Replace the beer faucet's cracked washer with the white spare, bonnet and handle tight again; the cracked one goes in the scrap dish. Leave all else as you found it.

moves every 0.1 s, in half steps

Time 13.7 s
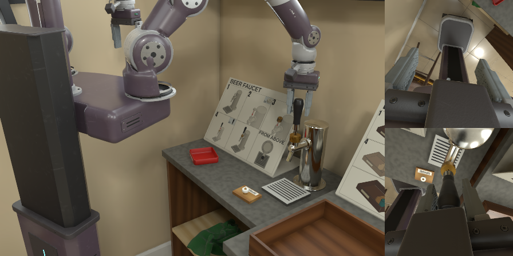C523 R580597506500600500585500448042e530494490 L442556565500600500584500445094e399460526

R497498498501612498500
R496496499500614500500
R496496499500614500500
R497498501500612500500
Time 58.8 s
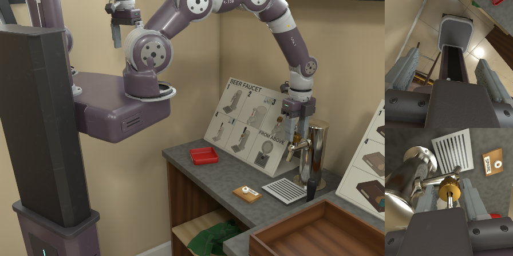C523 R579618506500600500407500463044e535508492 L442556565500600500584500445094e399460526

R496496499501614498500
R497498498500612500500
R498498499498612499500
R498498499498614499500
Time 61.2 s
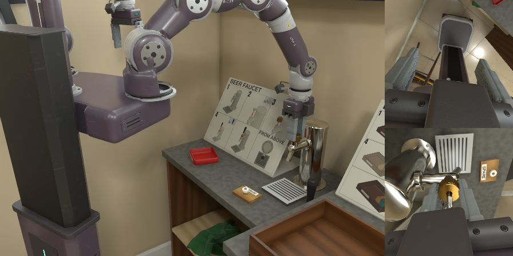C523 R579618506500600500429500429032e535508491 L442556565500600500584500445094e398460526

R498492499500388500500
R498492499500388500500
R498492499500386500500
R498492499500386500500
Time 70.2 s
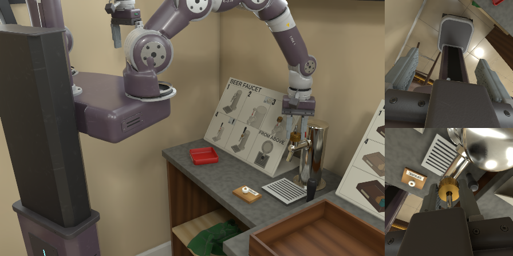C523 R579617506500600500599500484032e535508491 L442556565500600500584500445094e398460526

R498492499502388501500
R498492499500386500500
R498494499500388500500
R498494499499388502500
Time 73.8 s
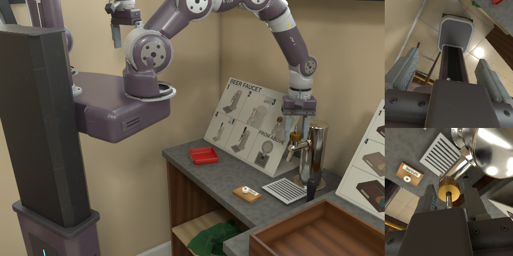C523 R579617506500600500598500479044e535508491 L442556565500600500584500445094e399460526

R497496498500612500500
R497496501498612499500
R497498501498612499500
R497498501500612500500
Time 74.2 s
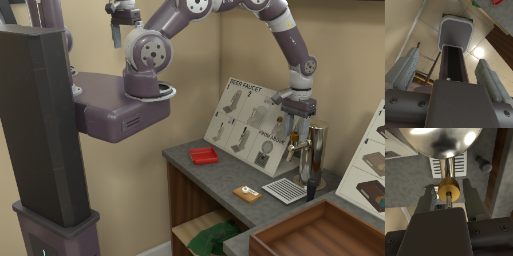C523 R579617506500600500552500415044e535508492 L442556565500600500584500445094e399460526

R498498499501614498500
R497496498501612498500
R497496498498612499500
R497498501500612500500
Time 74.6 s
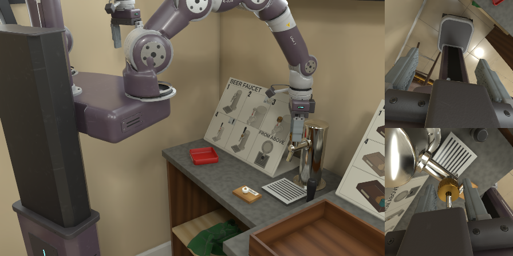C523 R579617505500600500474499403044e535508491 L442556565500600500584500445094e399460526

R497498501501612498500
R497498501499612497500
R497496498498612499500
R497498498500612500500
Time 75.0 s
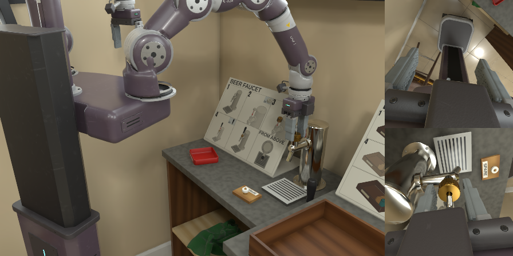C523 R579617505500600499412500453044e535508491 L442556565500600500584500445094e399460526

R498498499501612498500
R497498501501612498500
R497496501500612500500
R497496501498606499500
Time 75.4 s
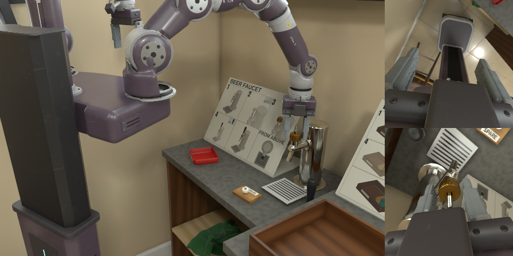C523 R579617506499600500405499531044e535508491 L442556565500600500584500445094e399460526

R498498499498572499500
hold
hold
hold
R496496499501500498460
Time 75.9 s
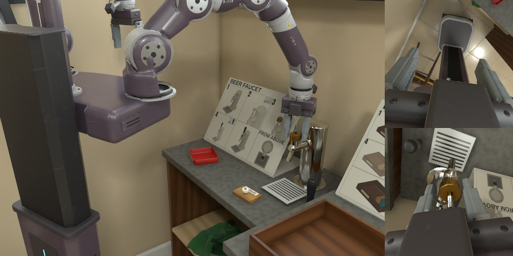C523 R579617505500600500414500551044e535508491 L442556565500600500584500445094e399460526

R496496499501500498460
R497498501500500500461
R498498499
R498498499500480500500
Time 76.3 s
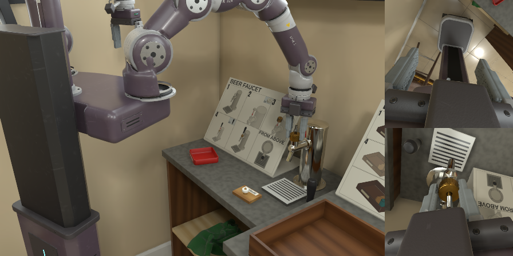C523 R579617506500600500414500551032e535508491 L441556565500600500584500445094e399460526

R498496499500438500500
R498496499500404500500
R498496499500392500500
R498494499502390501500
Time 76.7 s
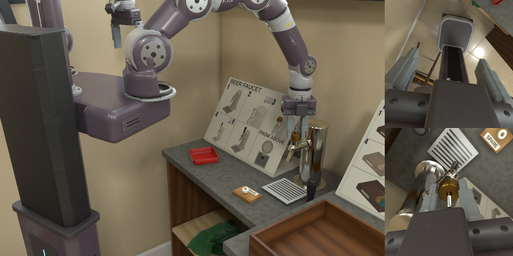C523 R579617506500600500400500496032e535508491 L442556565500600500584500445094e399460526

R497494501502390501500
R497494501500390500500
R497492501500390500500
R497492501499390502500
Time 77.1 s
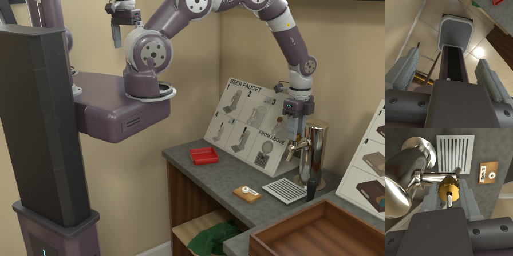C523 R579617506500600500433501426032e535508491 L442556565500600500584500445094e399460526

R497492498499390502500
R497492498500392500500
R497492498500390500500
R497492498499390502500
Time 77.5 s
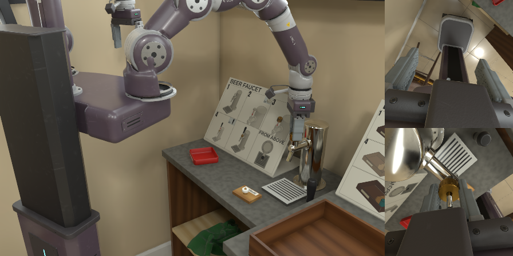C523 R579617506500600500505500400032e535507491 L442556565500600500584500445094e398460526

R497492498500390500500
R497492498500390500500
R497492498500390500500
R497492498500390500500
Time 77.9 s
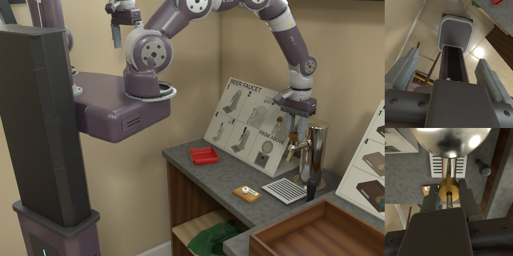C523 R579617506500600500575500434032e535507491 L442556565500600500584500445094e398460526

R497492498500390500500
R497492498500392500500
R497494498499390502500
R497494498499390502500
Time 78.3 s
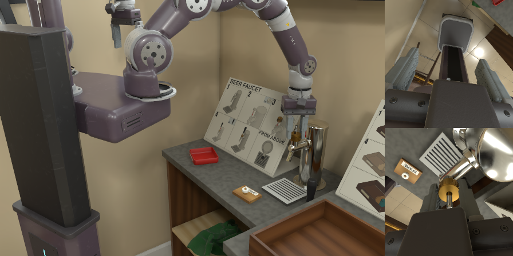C523 R579617506500600500600500507032e535507491 L442556565500600500584500445094e398460526

R497494498500390500500
R498496499500412500500
R498498499500454500500
R498498499500484500500
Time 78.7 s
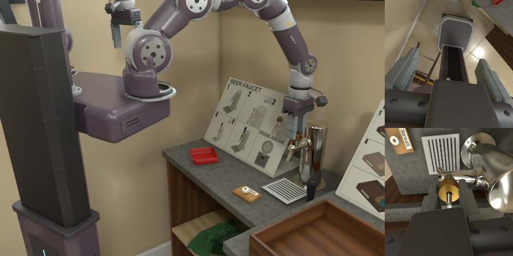C523 R579616506500600500578500562032e535507491 L442556565500600500584500445094e399460526

R497498498
hold
R497492498
R498480499
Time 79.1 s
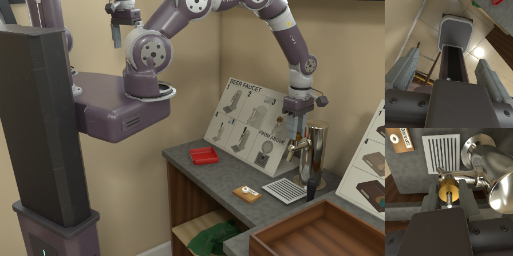C523 R579616506500600500577500563032e535507491 L442556565500600500584500445094e399460526

R498468499
R498460499
R496456499
R497454501500502500500
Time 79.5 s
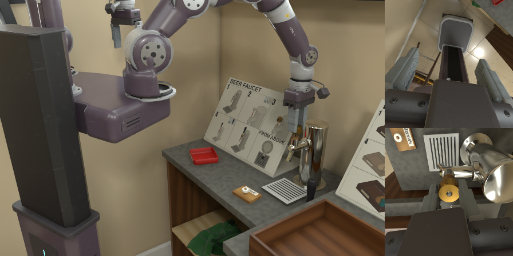C523 R579609506500600500578500563032e533502490 L442556565500600500584500445094e399460526

R494456501500504500500
R491458503500506500500
R479472510500506500500
R464496519500508500500
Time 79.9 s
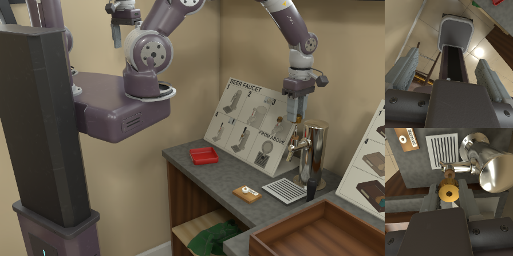C523 R578602507500600500580499560032e529496490 L442556565500600500584500445094e399460526

R449522531500514500500
R433542540500520500500
R428552544500524500500
R430562541500526500500
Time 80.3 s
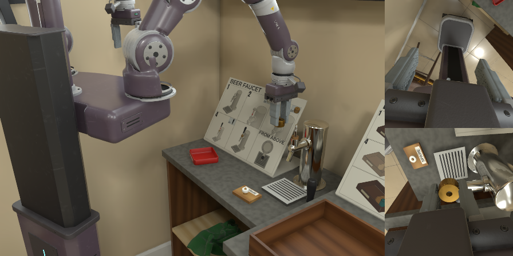C523 R566609515500600500587500549032e526498496 L442556565500600500584500445094e399460526

R439572534502528501500
R453584524502530501500
R470592516500530500500
R483600508501528498500
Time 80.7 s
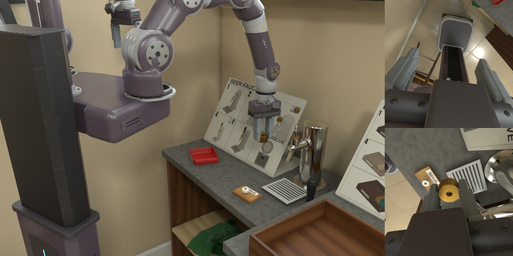C523 R556627521500600499595501530032e527509504 L441556565500600500584500445094e399460526

R493600503501526498500
R497604498501526498500
R498600499501524498500
R498594499501520498500
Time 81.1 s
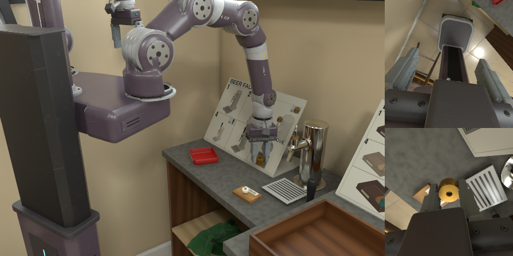C523 R555649521499600499599501512032e531527507 L442556565500600500584500445094e398460526

R500580500501516498500
R501560498501510498500
R499538497
R498520499
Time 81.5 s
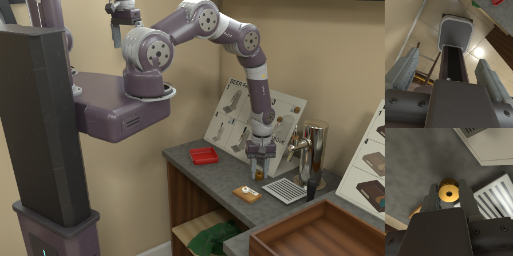C523 R555662521500600500600500504032e532540508 L442556565500600500584500445094e398460526

R498510499
R500502500
hold
hold
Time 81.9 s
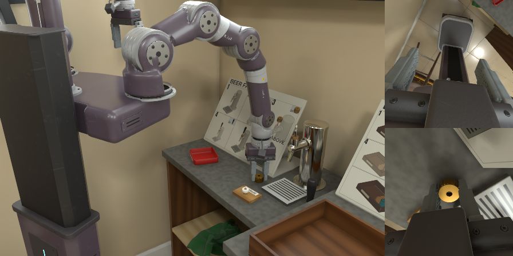C523 R556664521500600500600500504032e532542508 L441556565500600500584500445094e399460526

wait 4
R500498500
hold
hold
hold
R497498498
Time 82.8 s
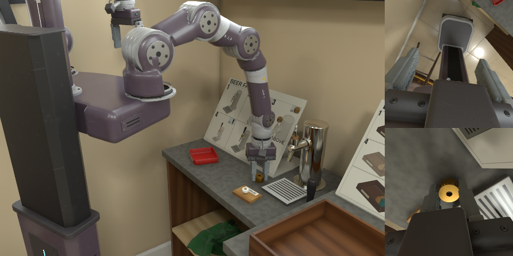C523 R556664521500600500600500504032e532542508 L442556565500600500584500445094e399460526

R497504498
R498508499
R498508499
R498508499
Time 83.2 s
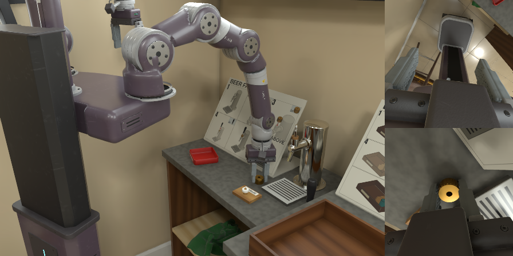C523 R556666521500600500600500504032e532544508 L441556565500600500584500445094e399460526

R498498499
hold
hold
hold
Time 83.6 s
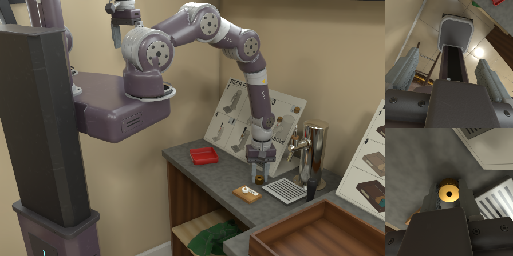C523 R556666521500600500600500504032e532544508 L442556565500600500584500445094e399460526

hold
hold
R497498501500500500520
hold
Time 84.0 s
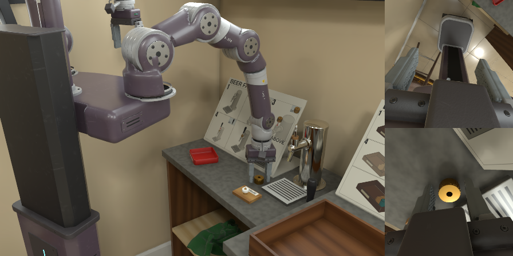C523 R556666521500600500600500504052e532544508 L441556565500600500584500445094e398460526

hold
hold
R497482498500500500488
R497464498500502500500
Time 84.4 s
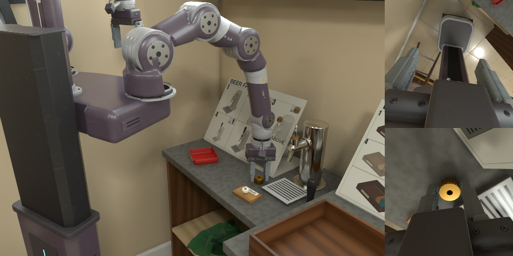C523 R556664521500600500600500504040e532543508 L442556565500600500584500445094e399460526

R498438499500506500500
R498418499500514500500
R498402499500520500500
R498396499500526500500
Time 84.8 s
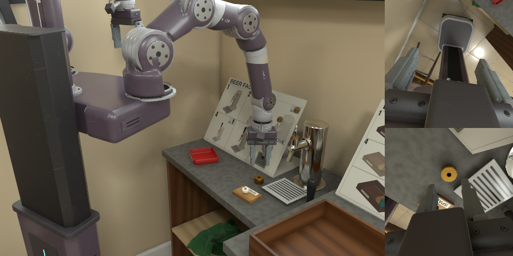C523 R556646521501600500600499493040e531527507 L441556565500600500584500445094e399460526

R498396499500530500500
R498396499499534502500
R497398498499534502500
R498398499499536502500
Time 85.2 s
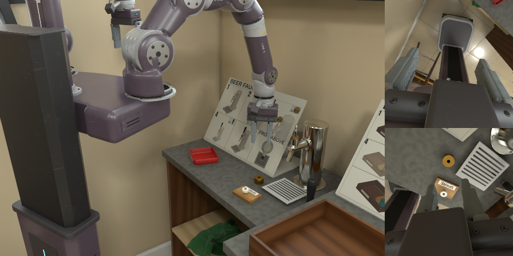C523 R556625521501600500595499470040e526509504 L441556565500600500584500445094e399460526

R502398497500538500500
R510402492500538500500
R526412481499536502500
R546422470499536502500
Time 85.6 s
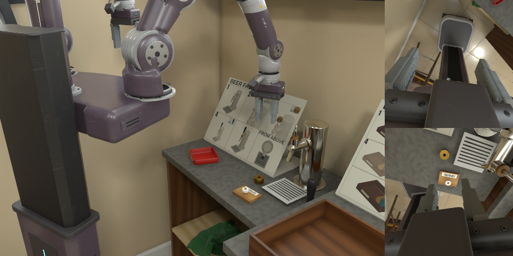C523 R560606518501600500584500446040e521495499 L441556565500600500584500445094e399460526

R562444457499536502500
R573462450500534500500
R572478452500528500500
R562494460500522500500
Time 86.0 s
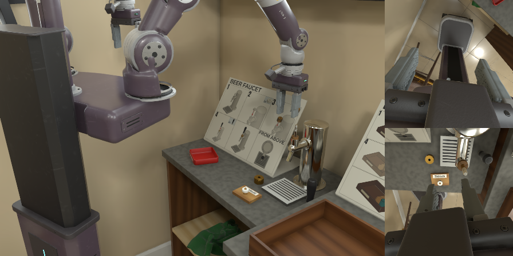C523 R574599509500600501570501429040e526493491 L442556565500600500584500445094e399460526

R543522471498518499500
R525546480498514499500
R508558491498510499500
R501558498
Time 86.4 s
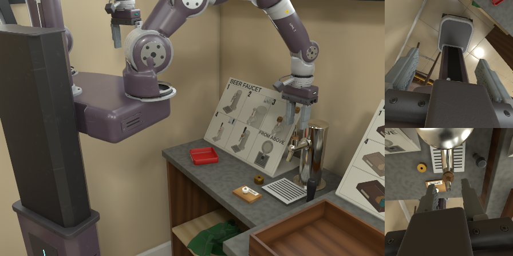C523 R579609505500600500563500423040e532501490 L442556565500600500584500445094e399460526

R497550501501502498500
R497540498
R497526498
R496514499
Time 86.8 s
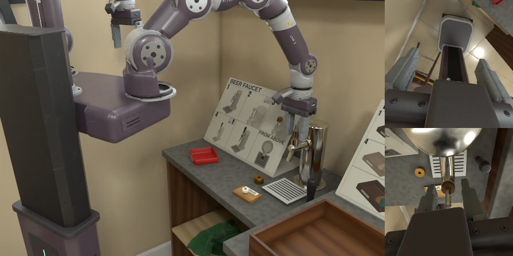C523 R579617505500600500563500422040e535507491 L442556565500600500584500445094e399460526

hold
hold
R498498499
hold
R498498499500500500478
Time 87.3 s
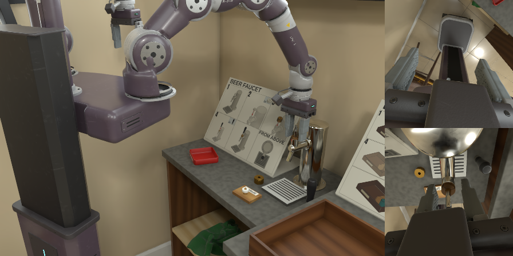C523 R579617505500600500563500422035e535508491 L442556565500600500584500445094e399460526

hold
hold
hold
R497496498500500500495
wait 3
R498486499
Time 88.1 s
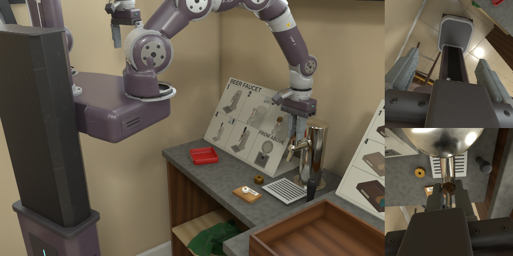C523 R579617505500600501563500422021e535508491 L442556565500600500584500445094e399460526

R498472499
R497462498
R497458498498500499500
R497456498
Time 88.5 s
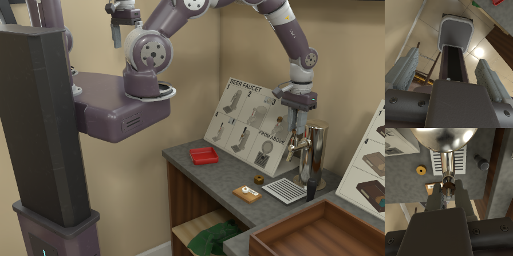C523 R579611505500600500563500422021e533503490 L442556565500600500584500445094e399460526

R497456501
R492458505500498500500
R486464510500496500500
R472486520500496500500
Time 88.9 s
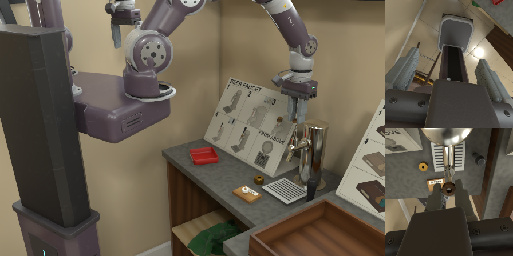C523 R578603506501600500564500423021e530498490 L442556565500600500584500445094e399460526

R456512534500494500500
R442530545500490500500
R431542555500488500500
R425546561502486501500
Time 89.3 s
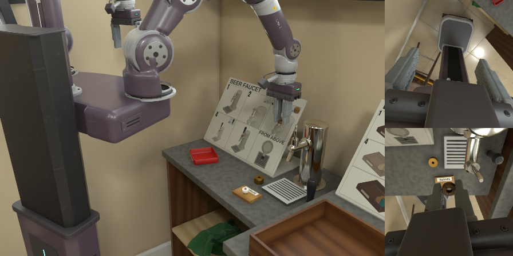C523 R568608515501600499569499427021e526498497 L442556565500600500584500445094e399460526

R422546561502484501500
R423544559502484501500
R422546561502482501500
R425544561502482501500
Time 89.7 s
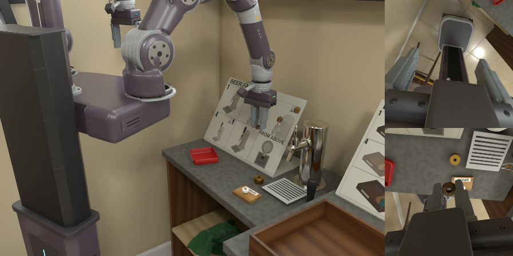C523 R552618529500600499577500436021e521502507 L441556565500600500584500445094e399460526

R425546561502482501500
R425546561502482501500
R425546561503482499500
R426546562503482499500
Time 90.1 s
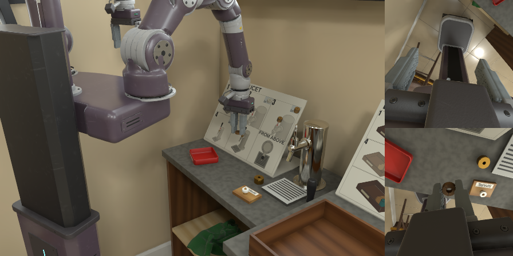C523 R537628542500600499584500446021e514509518 L441556565500600500584500445094e399460526

R426546562502482501500
R425546563502482501500
R426546562502484501500
R425546561502486501500
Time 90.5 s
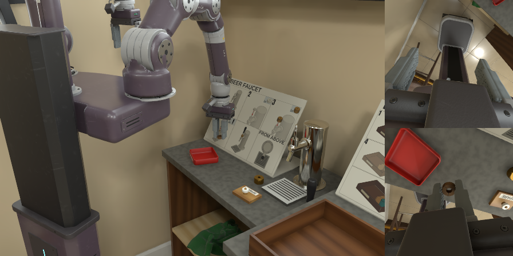C523 R522638555500600499590500457021e505519529 L441556565500600500584500445094e398460526

R427544560502488501500
R437540552503490499500
R448538543503492499500
R467536529502494501500
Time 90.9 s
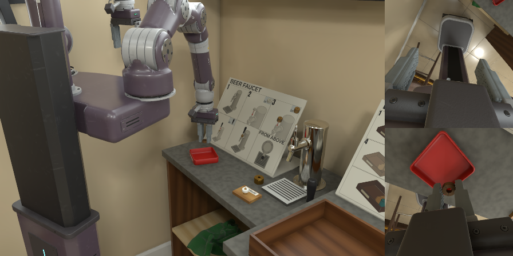C523 R509647566500600500593499464021e496528536 L441556565500600500584500445094e398460526

R484534513502496501500
R495524504
R499514502
R500504500
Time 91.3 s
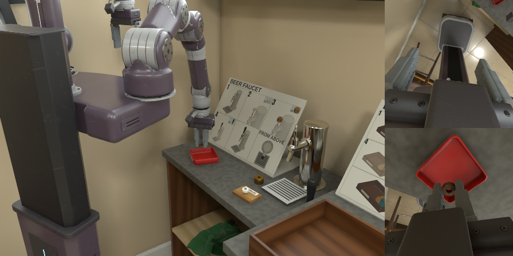C523 R507653568500600500594500466021e495534538 L441556565500600500584500445094e398460526

hold
hold
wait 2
R501500498
hold
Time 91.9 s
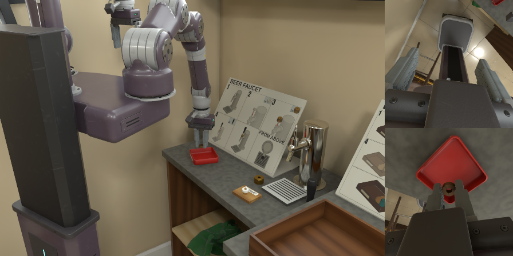C523 R507653568500600500594500466021e495534538 L441556565500600500584500445094e398460526

hold
hold
R499506497
R499518497
R499532497
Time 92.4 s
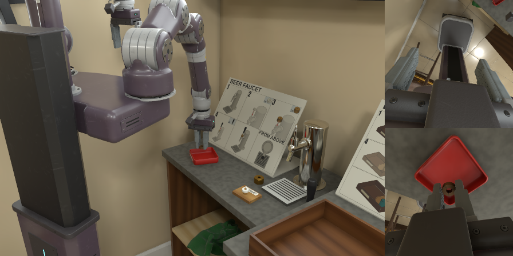C523 R507655568500600500594500466021e495536538 L441556565500600500584500445094e398460526

R498542499
R498540499
R499530497
R501516498
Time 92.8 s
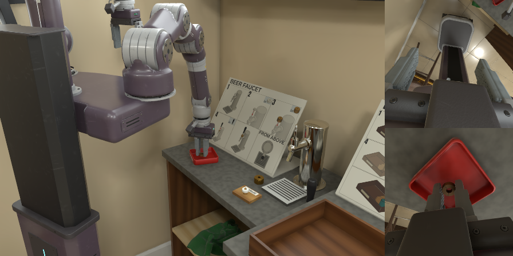C523 R507663568500600500594500466021e495544538 L441556565500600500584500445094e398460526

hold
R498500499
hold
hold
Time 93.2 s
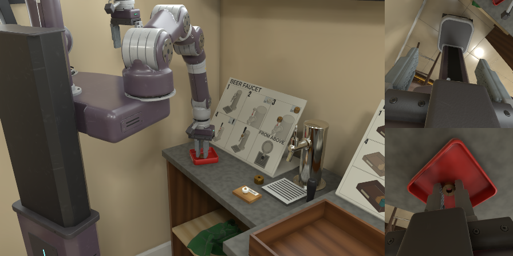C523 R507664568500600500594500466021e495545538 L441556565500600500584500445094e398460526

hold
R501500498
R501504498
R498508499
R498508499
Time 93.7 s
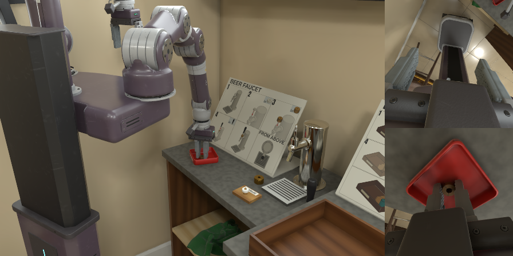C523 R507666568500600500594500466021e495546538 L441556565500600500584500445094e398460526

R498508499
R499498497
hold
R500498500
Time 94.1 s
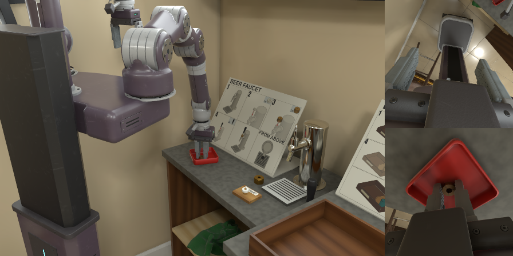C523 R507666568500600500594500466021e495546538 L441556565500600500584500445094e399460526

hold
hold
hold
R501498498500500500515
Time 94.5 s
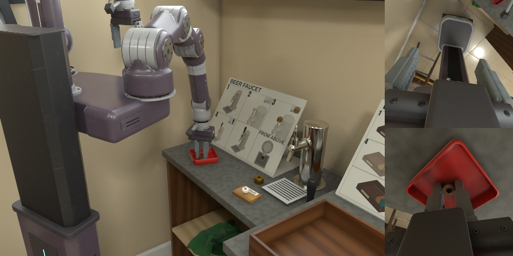C523 R507666568500600500594500466021e495546538 L441556565500600500584500445094e398460526

hold
hold
R498498499
hold
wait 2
